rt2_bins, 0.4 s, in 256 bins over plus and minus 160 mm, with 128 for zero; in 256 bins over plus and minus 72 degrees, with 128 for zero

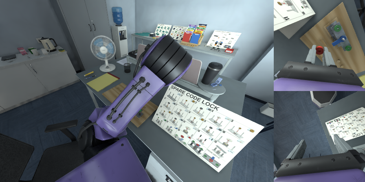R 461 -164 461, 0 0 -100, 0 100 0, 94. L 428 429 126, 1 0 -100, -81 59 -1, 26. Base. Head 56 42. Camera 97 70 627, 42 62 -67, 83 -56 0

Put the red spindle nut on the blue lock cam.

0 128 128 128 128 128 128 0 83 136 134 128 128 195 252 128 128 128 128 128
